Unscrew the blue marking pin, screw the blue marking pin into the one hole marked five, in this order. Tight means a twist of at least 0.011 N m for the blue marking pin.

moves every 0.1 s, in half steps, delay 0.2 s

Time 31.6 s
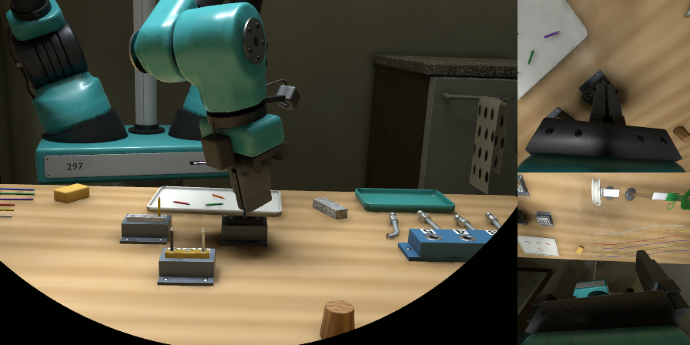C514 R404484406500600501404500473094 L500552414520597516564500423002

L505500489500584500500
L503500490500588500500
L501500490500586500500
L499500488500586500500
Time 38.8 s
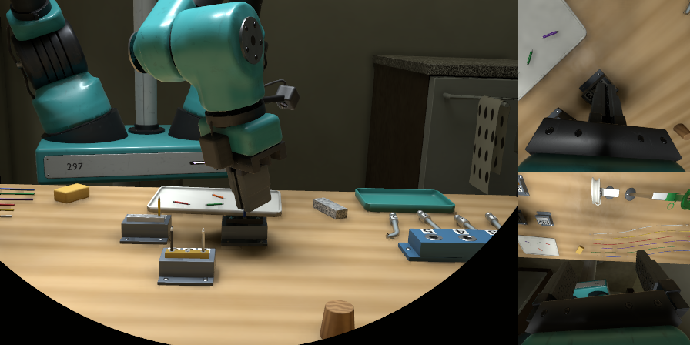C514 R404484406500600501404500473094 L500552414521597515562499421008

L505498489500586500500
L503500490500586500500
L501500488502586500500
L499500488502584500500
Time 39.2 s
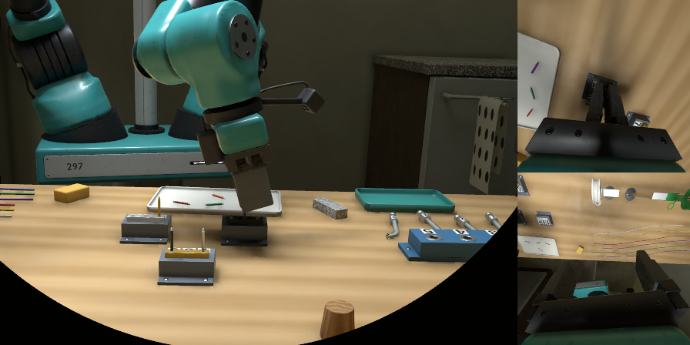C514 R404484406500600501404500473094 L500552412526597502510499400008

L497500488500586500500
L495500488500586500500
L493500491500586500500
L493500493500586500500
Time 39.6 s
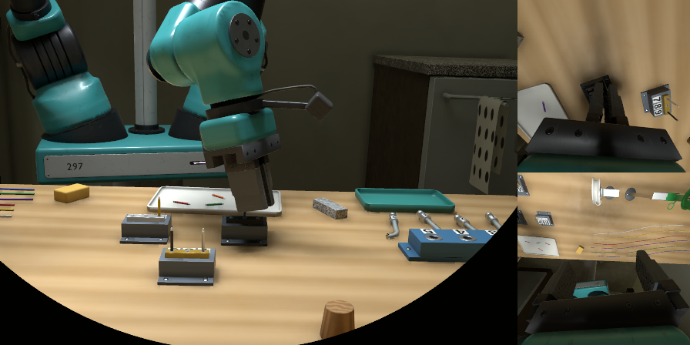C514 R404484406500600501404500473094 L500552409522597486448500415008

L493498493500582500500
L491500495500580500500
L490500497502576500500
L490500497502570500500
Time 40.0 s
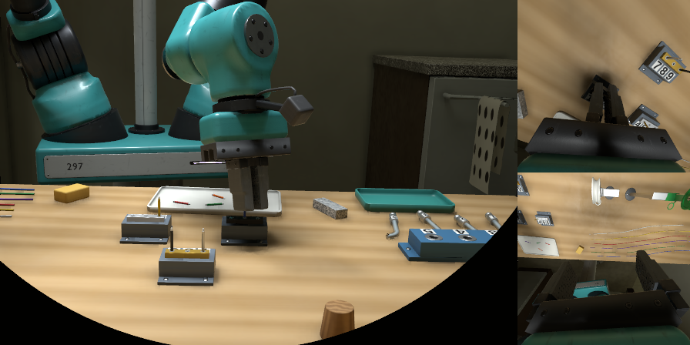C514 R404484406500600501404500473094 L498552407508596475405500470008

L490500499500568500500
L490500501500568500500
L490500501502566500500
L490500503502568500500
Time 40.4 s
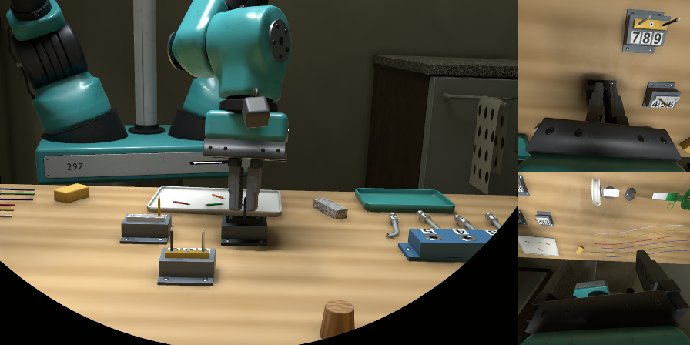C514 R404484406500600501404500473094 L496552407496596474401500515008

L492500505500568500500
L493500507500570500500
L493500507502576500500
L493500507502578500500
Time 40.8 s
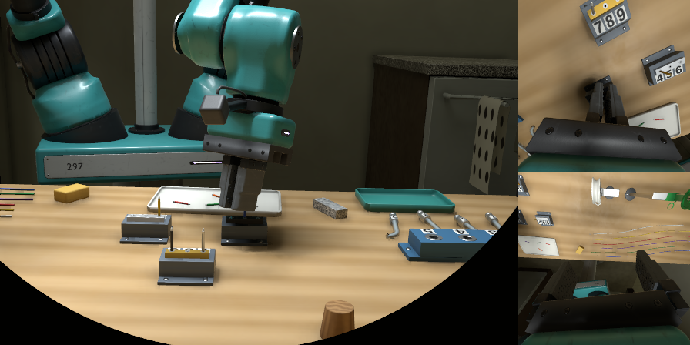C514 R404484406500600500404500473094 L494552408483597480426500567008

L495500509500582500500
L495500513500584500500
L497500512502586500500
L499500510502586500500
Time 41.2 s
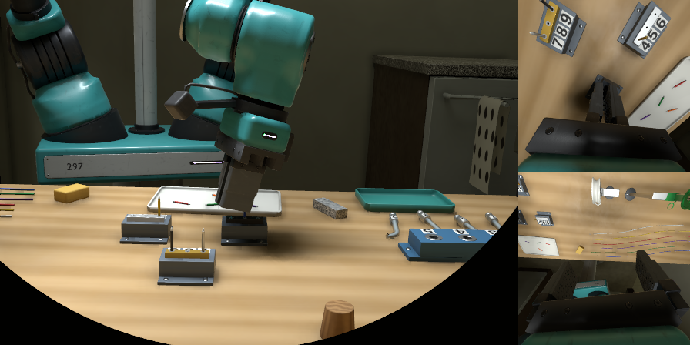C514 R404484406500600500404500473094 L493552410475597492470500595008

L501502510500586500500
L501502512500582500500
L503500510500562500500
L502500504500538500500
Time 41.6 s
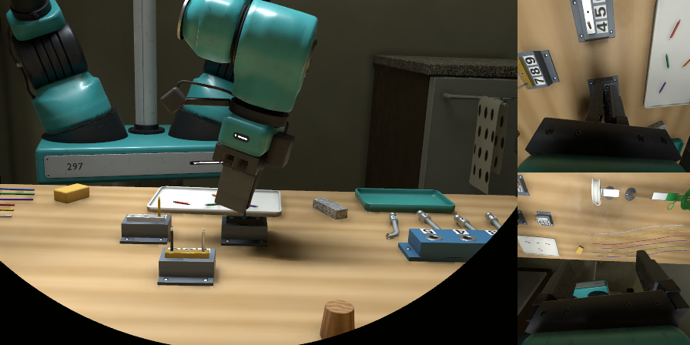C514 R404484406500600500404500473094 L493552412476597509534500594008

L502500502500518500500
hold
hold
hold
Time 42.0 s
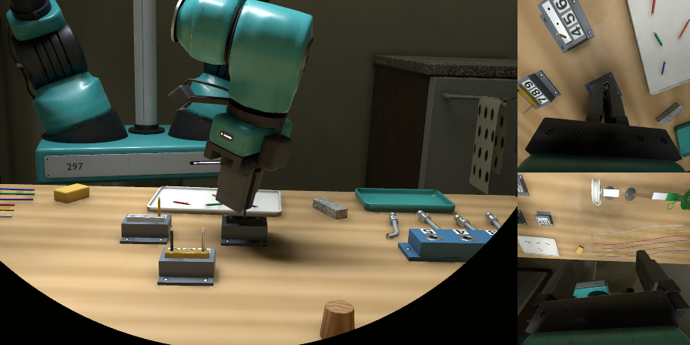C514 R404484406500600501404500473094 L493552414479597515557500582008

L500500498500486500492
L497500494500472500500
L497500492500448500500
L497500488500426500500
L499500486500414500500
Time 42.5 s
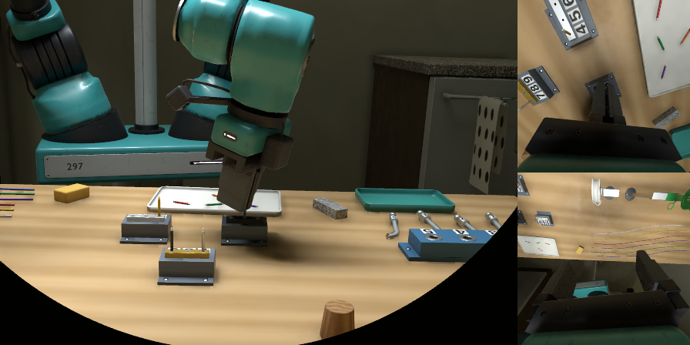C514 R404484406500600501404500473094 L493552413477597513548500588002

L501500486498414500500
L503500486498412500500
L505500485500414500500
L507500487500418500500
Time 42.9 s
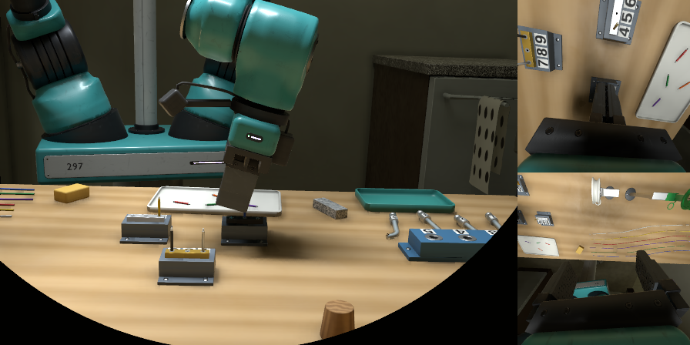C514 R404484406500600501404500473094 L492552411474597498490500599002

L507498489498422498500
L509498489498426498500
L509498491498428500500
L509498493498430500500
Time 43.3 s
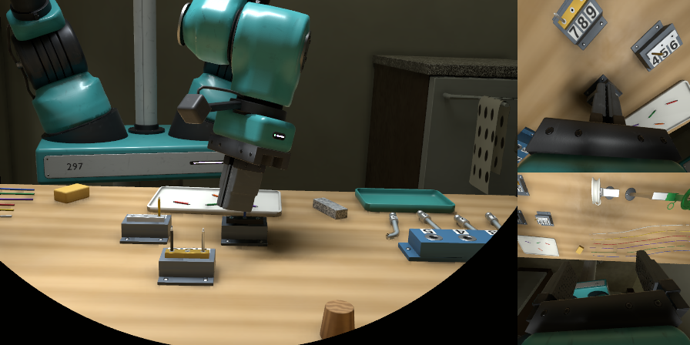C514 R404484406500600501404500473094 L494552408482597482428500569002

L510498495498432500500
L510498495498434500500
L512500497500432500500
L512500499500432500500
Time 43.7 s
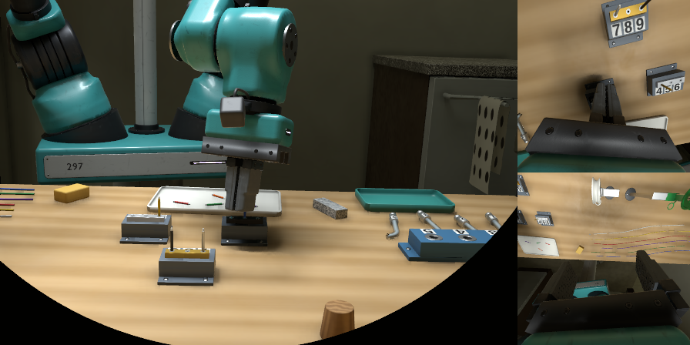C514 R404484406500600501404500473094 L496552407493597475403499525002

L512500501498430498500
L512500503498426498500
L510500503500420500500
L511500505500414500500
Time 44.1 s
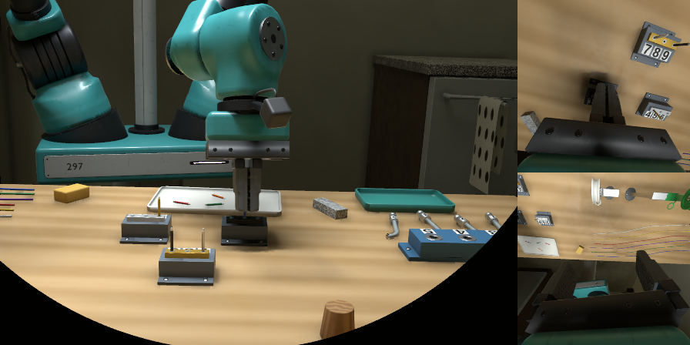C514 R404484406500600501404500473094 L498552407507597475404500472002

L511500507498412500500
L509500509498414500500
L507500511500414500500
L505500512500412500500
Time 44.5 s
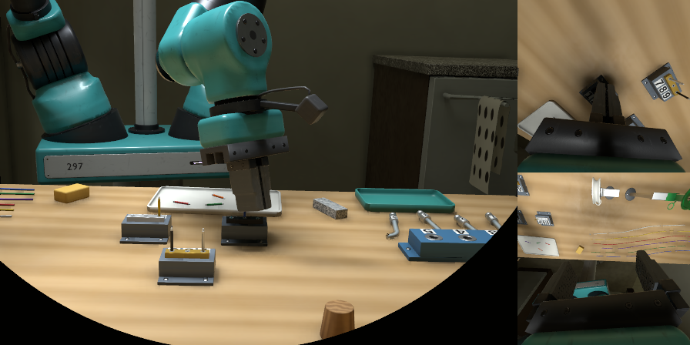C514 R404484406500600501404500473094 L500552409520597484439500421002

L501500512498414500500
L499500512498414500500
L497500512500414500500
L495500511500414500500
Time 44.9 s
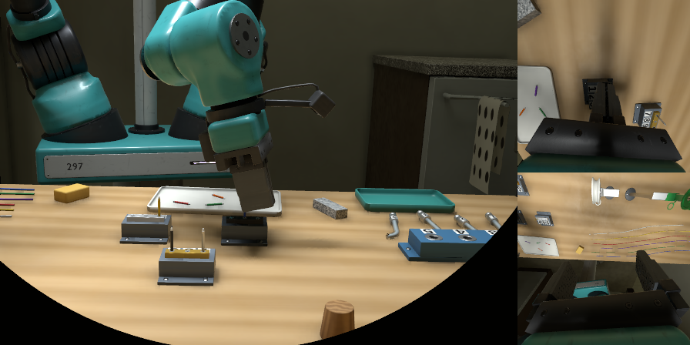C514 R404484406500600500404500473094 L501552411526597500500499400002

L493500511500418500500
L495500507498440500500
L496500502498464500500
L498500500500484500500
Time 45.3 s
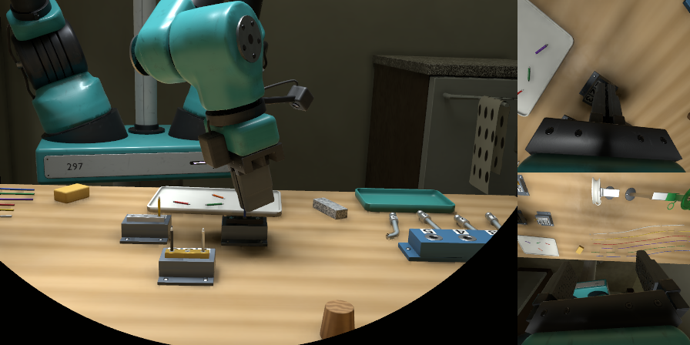C514 R404484406500600500404500473094 L500552414522596514553500415002

hold
hold
L500500500500500500500
hold
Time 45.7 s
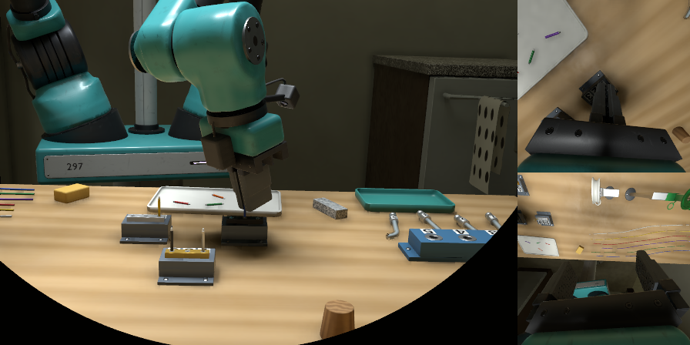C514 R404484406500600501404500473094 L500552414520596518566500425002

hold
hold
L500500498498512500510
L500500496498528500507
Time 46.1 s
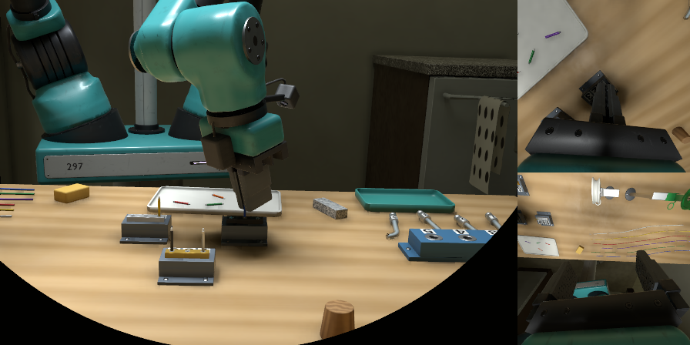C514 R404484406500600501404500473094 L500552414520596518566500425002

L501500494500552500500
L505500491500574500500
L505500489500584500500
L503500490502584500500
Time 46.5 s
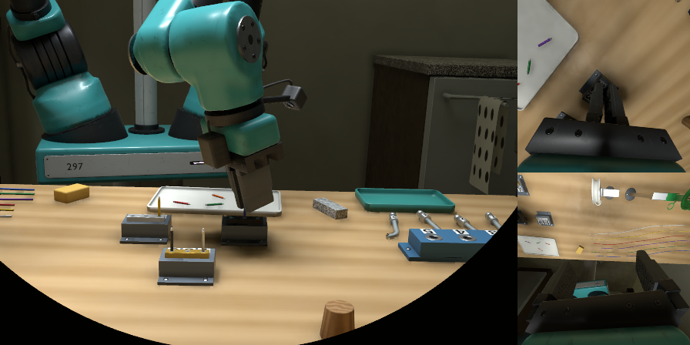C514 R404484406500600501404500473094 L500552413524596511542500409008

L501500488502586500500
L499498488500586502500
L497500488500586502500
L495500488500586500500
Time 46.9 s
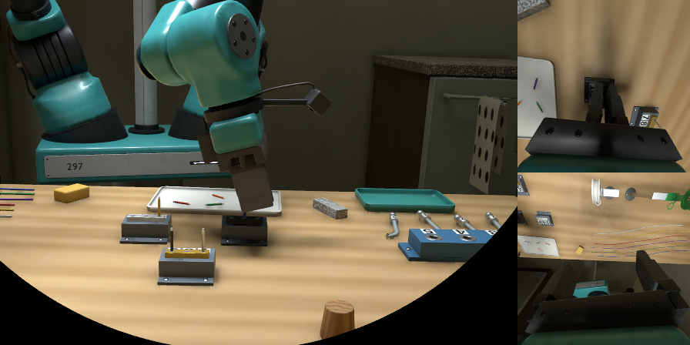C514 R404484406500600501404500473094 L501552411526596497486500401008

L493500491500588500500
L491500493500584500500
L491500493500584500500
L489500495500582500500
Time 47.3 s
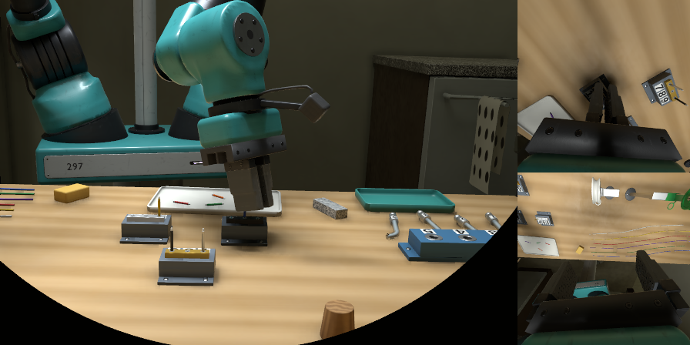C514 R404484406500600501404500473094 L499552408518597481428500430008

L490500497500578500500
L490500497502574500500
L492500499502568500500
L490500501500568500500
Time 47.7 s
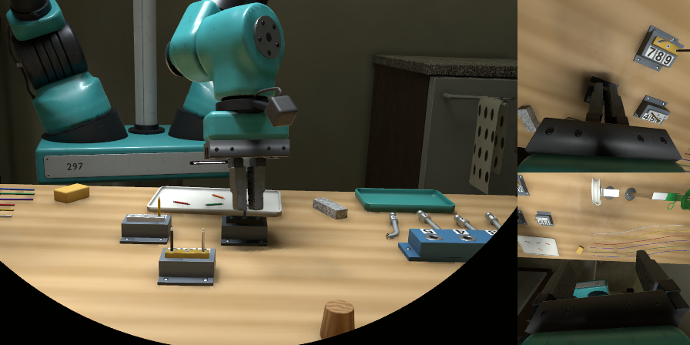C514 R404484406500600501404500473094 L497552407504596474401500485008

L490500501500566500500
L490500503502566500500
L492500505502570500500
L493500507500572500500
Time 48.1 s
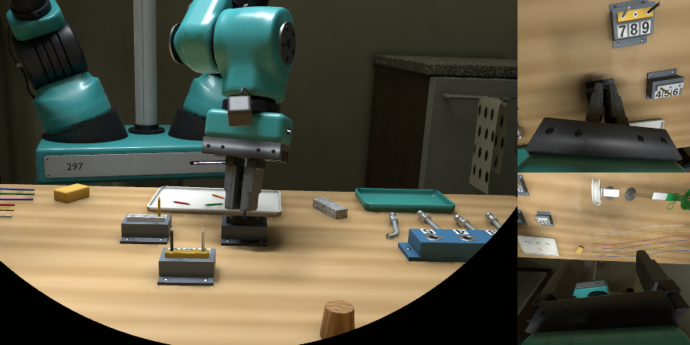C514 R404484406500600501404500473094 L495552407489597476409500540008

L493500507500574500500
L493500509502578500500
L495500509502582500500
L495500511500586500500
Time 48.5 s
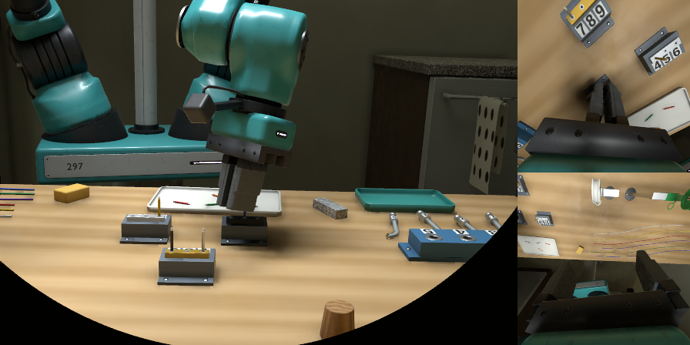C514 R404484406500600500404500473094 L493552409480597484437500578008

L497500512500586500500
L499500512500588500500
L501502512502586500500
L503502510502580500500
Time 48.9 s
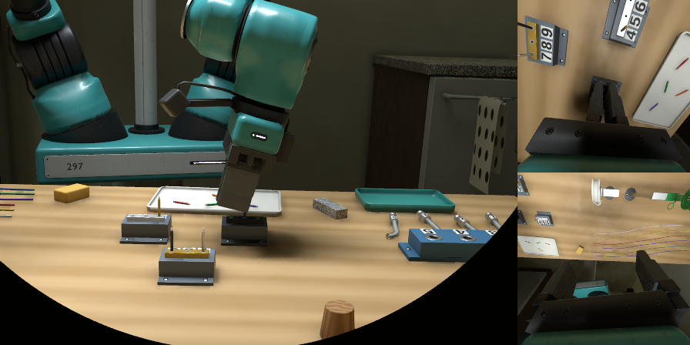C514 R404484406500600500404500473094 L492551411474597499496500600008

L503500508500558500500
L502500504500536500500
L502500502500516500500
L500500500
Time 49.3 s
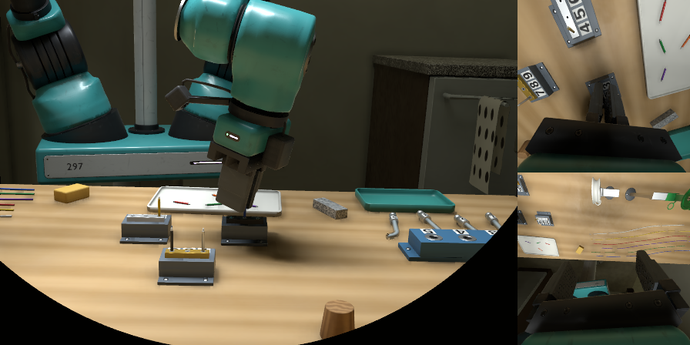C514 R404484406500600500404500473094 L493552413478597514553500585008

L500500500500500500500
hold
L500500500500498500492
L500500498500486500500
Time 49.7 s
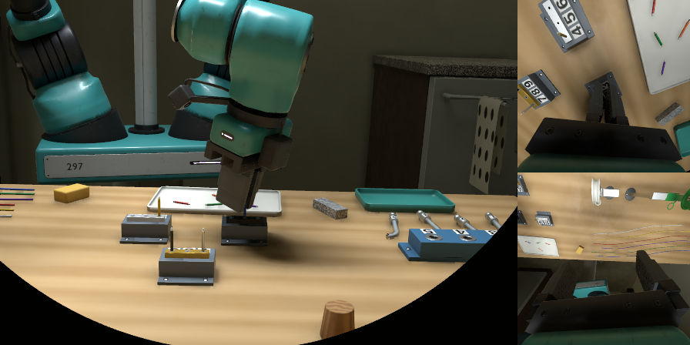C514 R404484406500600501404500473094 L493552413479597515556500583008

L498500496500470500500
L497500492500446500500
L497500490500424500500
L499500488498416500500
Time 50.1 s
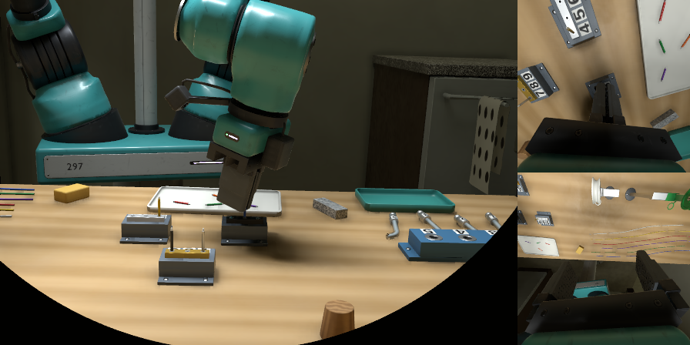C514 R404484406500600501404500473094 L493552413476596510535499593002

L501500488498414500500
L503500490500416500500
L505500489500416500500
L507498491500418500500
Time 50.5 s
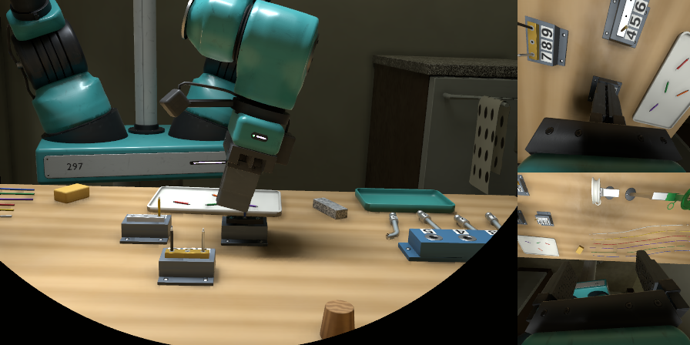C514 R404484406500600501404500473094 L493552410475596493472500596002

L507498493500420500500
L509498493502424500500
L510498495502430500500
L510498497500432500500
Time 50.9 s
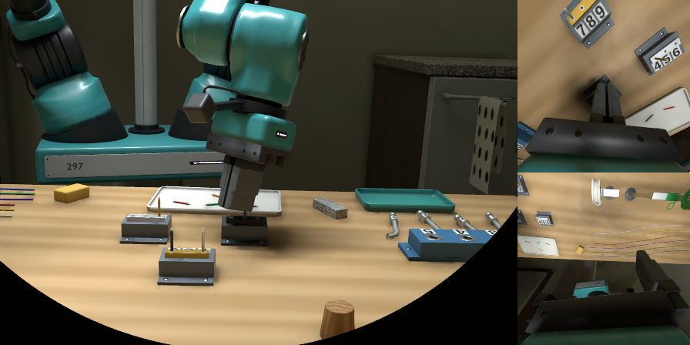C514 R404484406500600501404500473094 L494552408482596480427500568002

L510498499500434500500
L510498499502434500500
L510496501502432498500
L510496503500430498500
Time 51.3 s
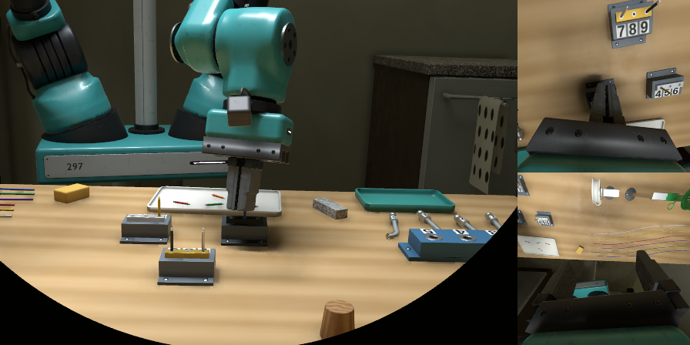C514 R404484406500600501404500473094 L496552407493596474403499524002

L511496505500430500500
L511496505500424500500
L511496507500420500500
L511496509500416500500
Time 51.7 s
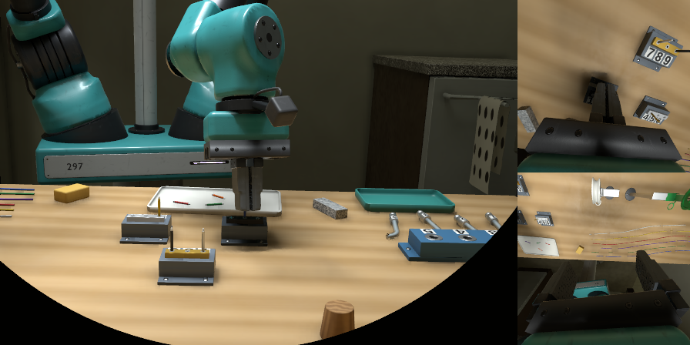C514 R404484406500600501404500473094 L498552407509596475407500464002

L509496511502416500500
L507496511502414500500
L505496514500414500500
L503496514500412500500
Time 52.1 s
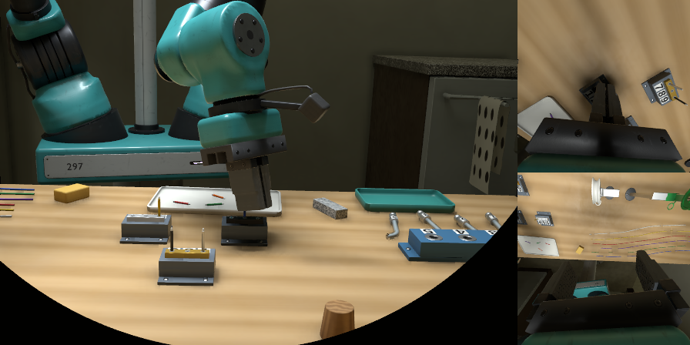C514 R404484406500600501404500473094 L500552409522596486447500415002

L501496514500414502500
L499496514500414502500
L497496514502414500500
L495496513502416500500
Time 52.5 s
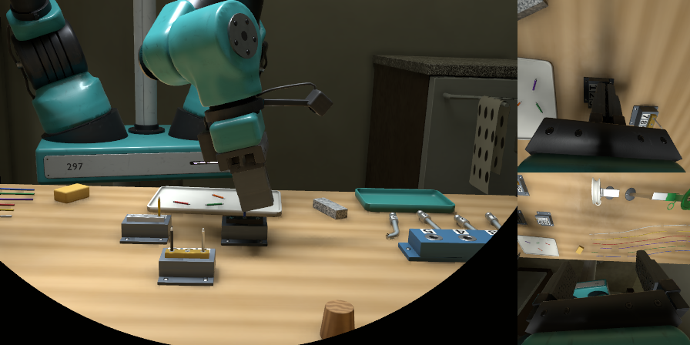C514 R404484406500600501404500473094 L501552411526597499502499400002

L495496511500420500500
L495496509500442500500
L496496504500468500500
L498496502500486500500
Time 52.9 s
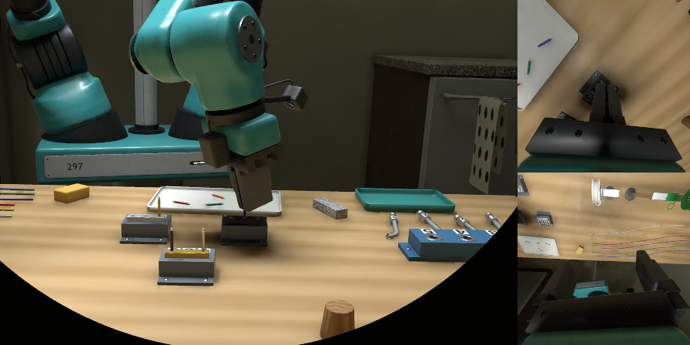C514 R404484405500600501404500473094 L500552414521597515559499419002

hold
hold
L500496500502514500510
L502496498502530500507
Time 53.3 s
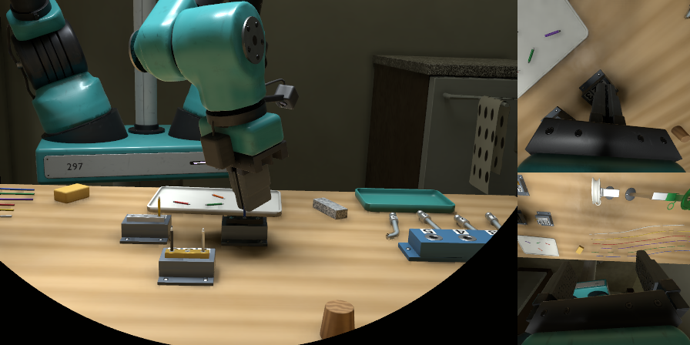C514 R404484406500600501404500473094 L500552414520597517567499426002

L503496494500554500500
L505500491500576502500
L505502489500586500500
L503502490500586500500
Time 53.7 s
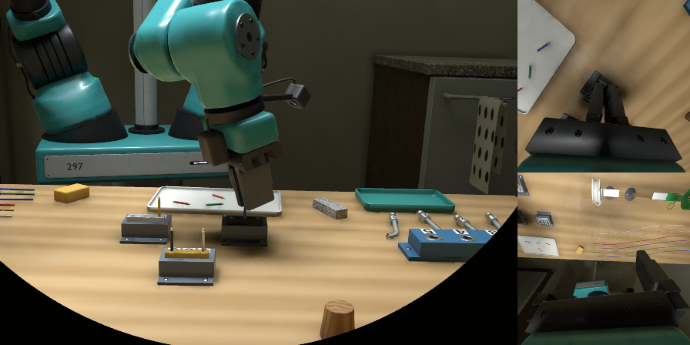C514 R404484406500600501404500473094 L500551413524597510542499409008

L501500488502586500500
L499500488502586500500
L497502488500584500500
L495500490500586500500
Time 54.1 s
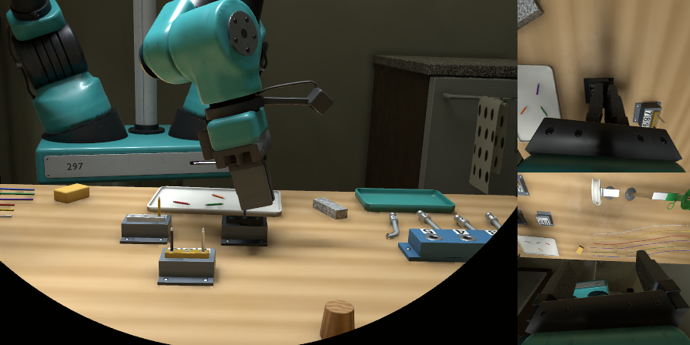C514 R404484406500600501404500473094 L501551410525597492470500405008

L493502491500584500500
L491502491500586502500
L491500493500584502500
L491500495500582500500
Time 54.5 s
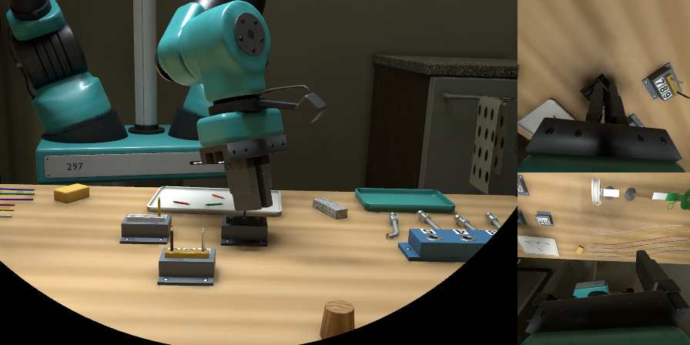C514 R404484406500600501404500473094 L499552408517597480423500436008

L490500497500576500500
L490500499502572500500
L490498499502568500500
L490500501500566500500
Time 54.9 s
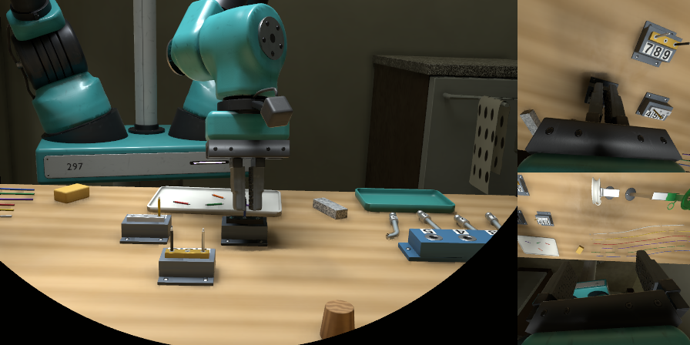C514 R404484406500600501404500473094 L497552408502597474400499492008

L490500501500568500500
L492500503500568500500
L492500505500568500500
L493500507502570500500
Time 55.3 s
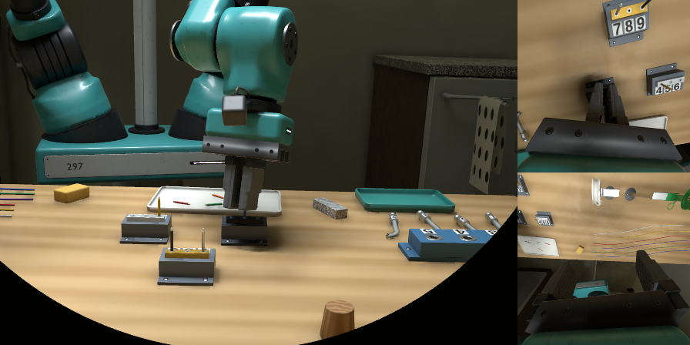C514 R404484406500600501404500473094 L495551407489596476409500541008

L493500507502574498500
L493500507500578500500
L495500509500582500500
L497502510502584500500
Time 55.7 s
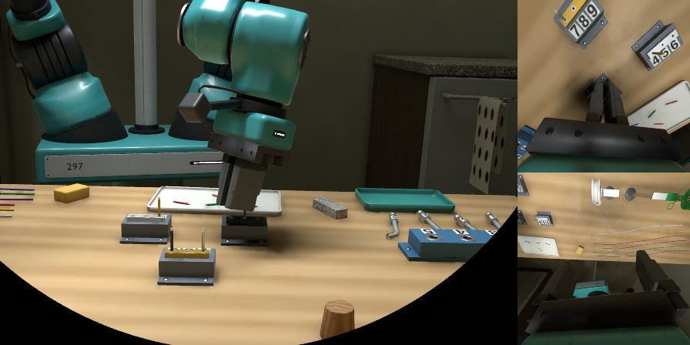C514 R404484406500600500404500473094 L493551409477597487450500587008

L497500512502586500500
L499500512500586500500
L501500512500586500500
L501502510500580500500
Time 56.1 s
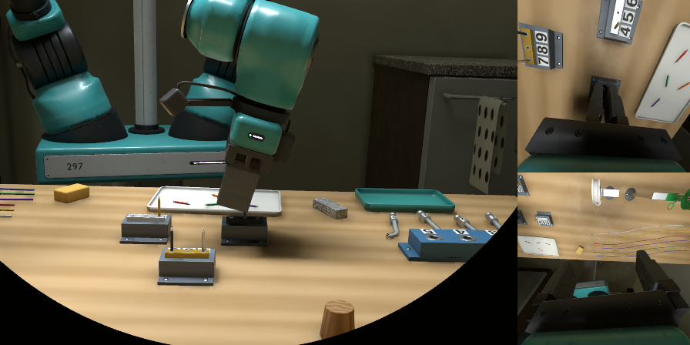C514 R404484406500600500404500473094 L493551411474597501505500600008

L503500508500558500500
L502500504500536500500
L502500502500516500500
L500500500
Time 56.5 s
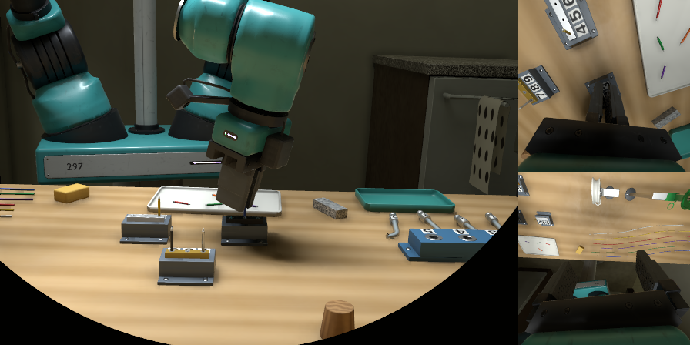C514 R404484406500600500404500473094 L493552413478597514555500583008

L500500500500500500500
hold
L500500500500498500492
L500500498500486500500
L497500494500470500500
L497500492500446500500
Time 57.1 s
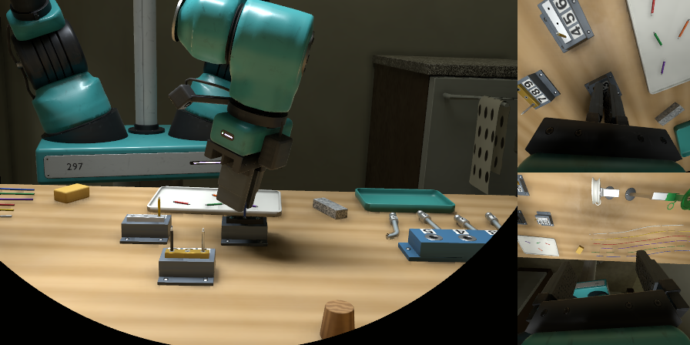C514 R404484406500600501404500473094 L493552413478597514555500583002

L497500488500424500500
L499500488500416500500
L501500488498412498500
L503500488498412498500
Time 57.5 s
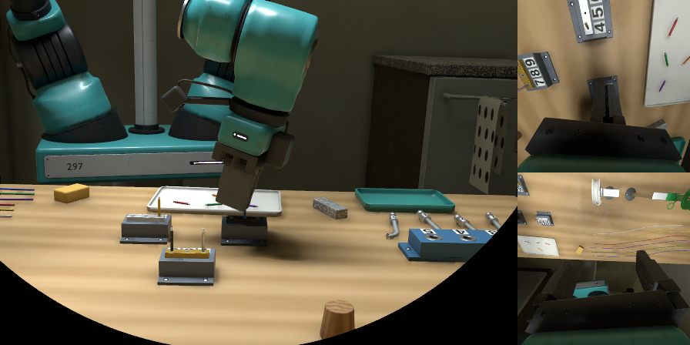C514 R404484406500600501404500473094 L492552412474597504513500599002

L505500489500416500500
L507498491500420500500
L507498493500422500500
L509498493500426500500
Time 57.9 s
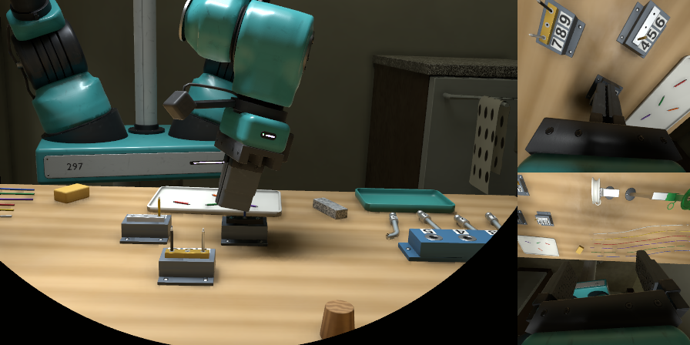C514 R404484406500600501404500473094 L493552409477597489457500590002

L510498495500428500500
L510498497500430500500
L510498499500432500500
L510498499500432500500
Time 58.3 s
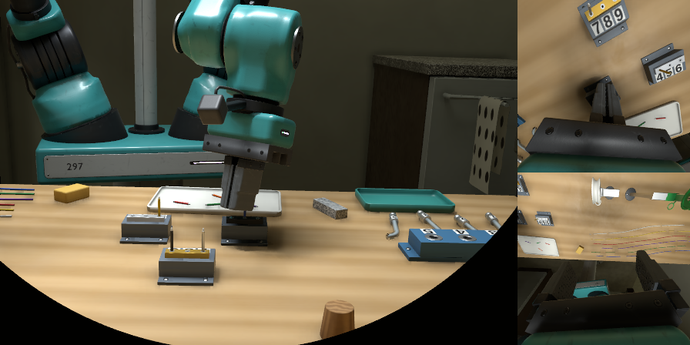C514 R404484406500600501404500473094 L494551408486596478415500553002

L510500501500430500500
L510500503500432500500
L510500503502428500500
L511500505502422500500
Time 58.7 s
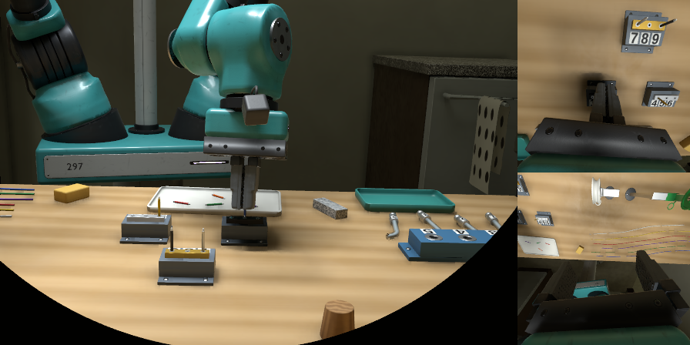C514 R404484406500600501404500473094 L497551407499596474400500504002

L511500507500420500500
L509500509500416500500
L509500509500414500500
L507500509500414498500
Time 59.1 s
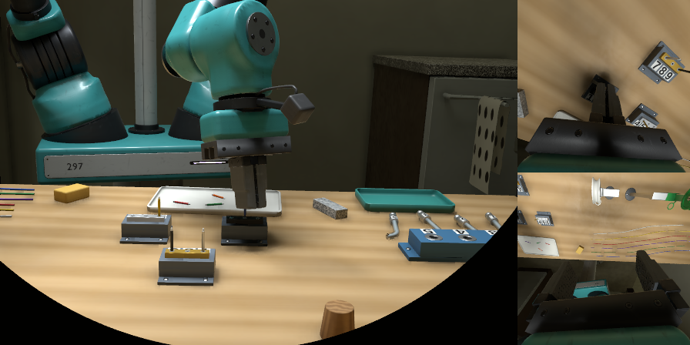C514 R404484406500600501404500473094 L499551408514597479419499442002

L507500509500414498500
L503500512500414500500
L501500512500416500500
L499500512500414500500
